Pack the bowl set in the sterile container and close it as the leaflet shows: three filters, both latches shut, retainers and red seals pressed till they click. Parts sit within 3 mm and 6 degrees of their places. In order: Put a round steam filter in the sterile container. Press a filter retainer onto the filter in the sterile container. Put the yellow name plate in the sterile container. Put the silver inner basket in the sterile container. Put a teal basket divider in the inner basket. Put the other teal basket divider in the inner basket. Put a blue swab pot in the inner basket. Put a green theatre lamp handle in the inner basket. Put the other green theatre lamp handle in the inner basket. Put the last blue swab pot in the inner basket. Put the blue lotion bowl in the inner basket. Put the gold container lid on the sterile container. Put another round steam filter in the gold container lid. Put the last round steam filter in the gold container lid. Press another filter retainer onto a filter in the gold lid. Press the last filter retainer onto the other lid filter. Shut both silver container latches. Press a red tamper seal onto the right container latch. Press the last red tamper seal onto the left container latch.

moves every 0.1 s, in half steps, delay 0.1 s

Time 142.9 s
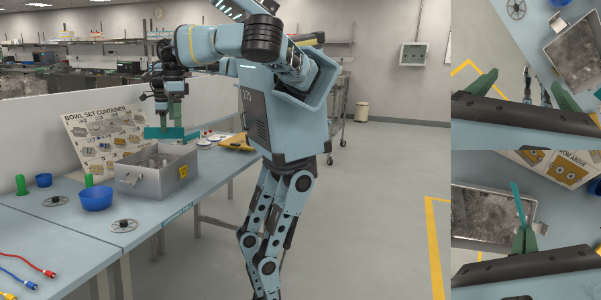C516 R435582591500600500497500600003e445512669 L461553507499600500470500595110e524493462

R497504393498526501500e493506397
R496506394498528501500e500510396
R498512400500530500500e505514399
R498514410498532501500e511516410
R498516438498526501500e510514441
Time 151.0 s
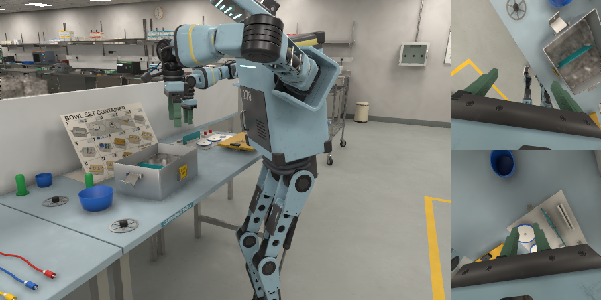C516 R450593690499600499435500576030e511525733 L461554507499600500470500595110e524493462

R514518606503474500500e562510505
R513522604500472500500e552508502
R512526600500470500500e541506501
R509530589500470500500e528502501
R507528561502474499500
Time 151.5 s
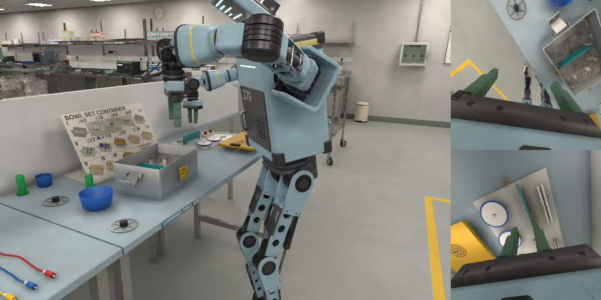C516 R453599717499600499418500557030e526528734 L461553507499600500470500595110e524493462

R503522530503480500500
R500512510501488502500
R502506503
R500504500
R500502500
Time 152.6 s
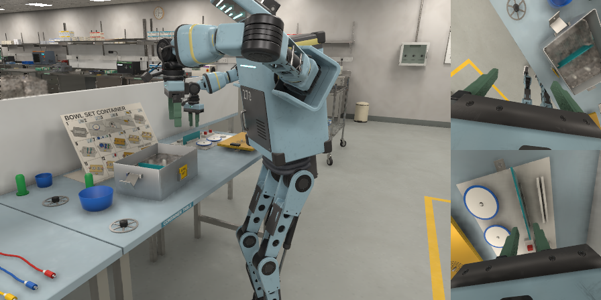C516 R453605721499600500412499547030e527527734 L461553507499600500470500595110e524492463

R487560474
R496556488
R500540497
R500520500
hold
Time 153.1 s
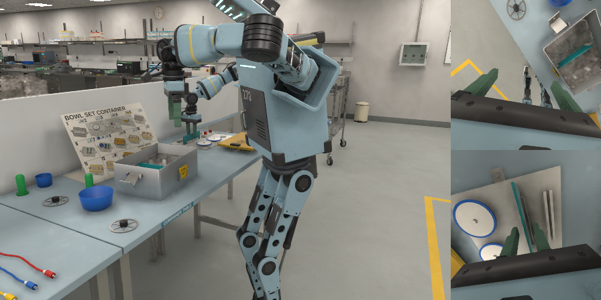C516 R450618716499600500411499546030e516526733 L461553507499600500470500595110e524492463

hold
R500500500500500500470
hold
hold
hold
hold
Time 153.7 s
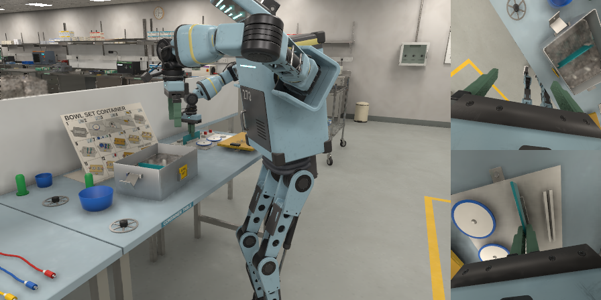C516 R450618716499600500411499546004e516526733 L461553507499600500470500595110e524492463

hold
R500476500
R500452497500502500500
R499436486500512500500
R497430467500524500500
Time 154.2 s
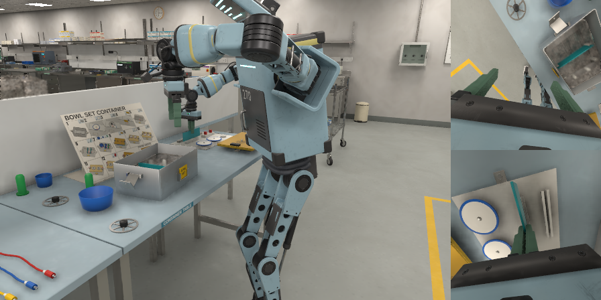C516 R450612716499600500412499548003e518526734 L461553507499600500470500595110e524492463

R496432440500532500500
R494440418500532500500
R492450405500532500500
R492458399499530498500
R491464395499528498500
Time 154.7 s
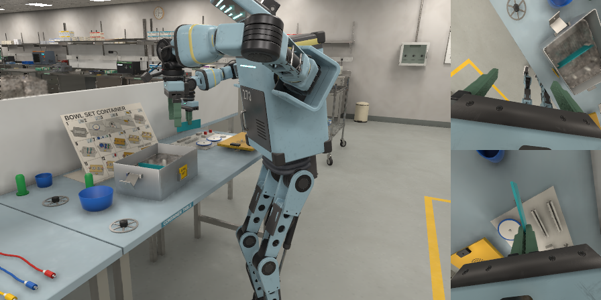C516 R449595696499600500429499570003e516524734 L461553507499600500470500595110e524492463

R493468394500528500500
R493474394500526500500
R493476394497526500500
R492480392497526500500
R493482391500526500500e404480456
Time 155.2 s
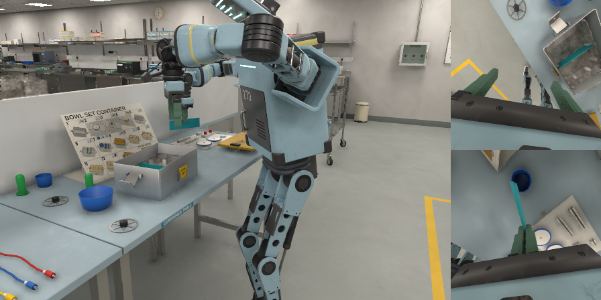C516 R447588668499600500449500586003e497521729 L461553507499600500470500595110e524492463

R492484392500524500500e403474444
R491482391498524501500e406474439
R493486391497526500500e410478428
R493490391499526498500
R492486389498524501500
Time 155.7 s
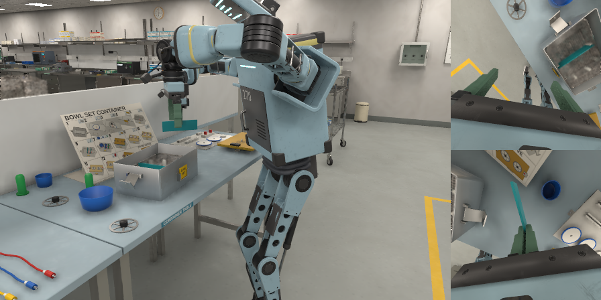C516 R445584638500600500470500595003e471516713 L461554507500600500470500595110e524493462

R493492391500524500500
R493494391500526500500e435486404
R493494391498526501500e444486399
R493494391498528501500e451492399
R493498391498528501500e460498397
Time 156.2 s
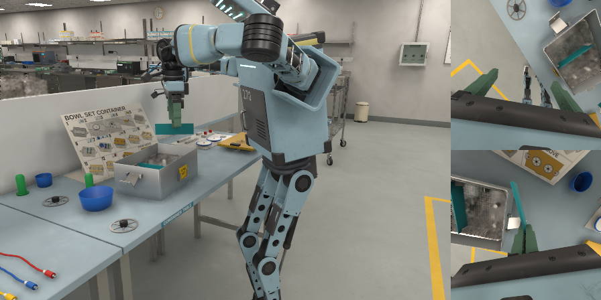C516 R444581609500600500493500600003e452512687 L461553507499600500470500595110e524492463

R492502392498530501500e469500395
R492502392498532501500e477502396
R494512401499534498500e484508401
R495516415500532500500
R497516447498526501500
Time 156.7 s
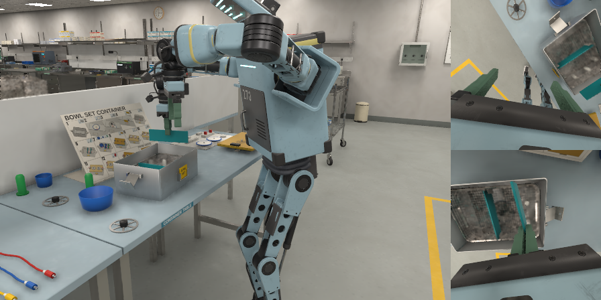C516 R442583581500600500523500597003e444512659 L461554507499600500470500595110e524492463

R499514476498518501500
R499508493498512501500
R498504497
R499502498
hold
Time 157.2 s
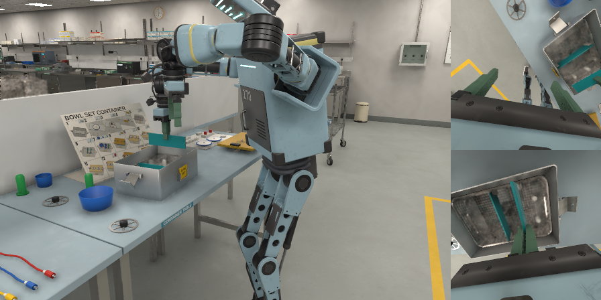C516 R441585575500600499535501594003e443514651 L461553507499600500470500595110e524492463

hold
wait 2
R498522501506502498500
R498546501511502494500
R499562498517500492500
R498560497522500493500
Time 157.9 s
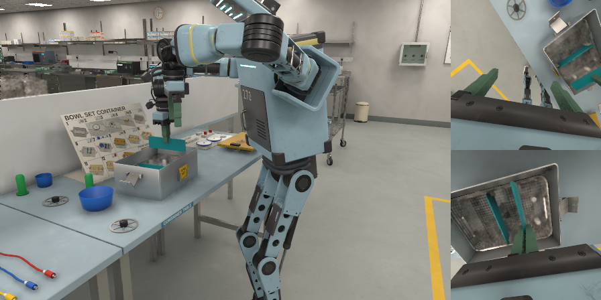C516 R441590576502600503535496593003e443517648 L461553507499600500470500595110e524492463

R500550497521500494500
R500536497516500495500
R500522497
R502514499
R499508498500500500500
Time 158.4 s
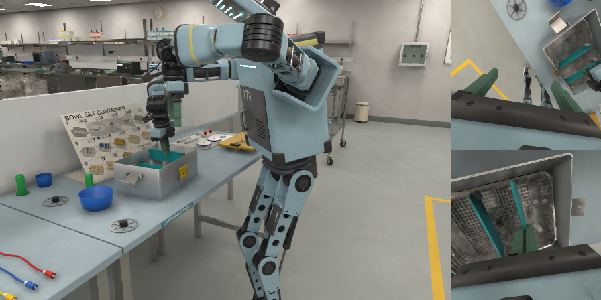C516 R441602575507598519535480592003e444524637 L461553507499600500470500595110e524492463

R498506497
R496506495e501498492
R498508497498500501500e499496498
R500506500488500504500
R501500504478500507500
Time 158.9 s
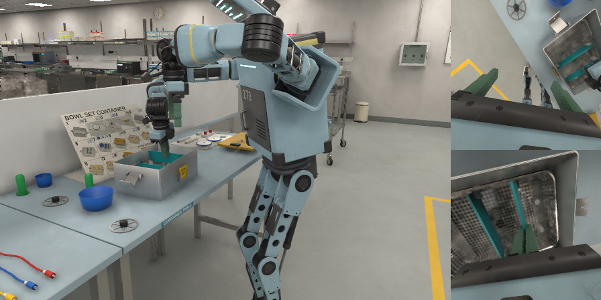C516 R441604574507598519534480592003e445524636 L461554507499600500470500595110e524493463

R502498509473500511500
R505502509475502510500
R504502505485500504500
R501500502496500501500
hold
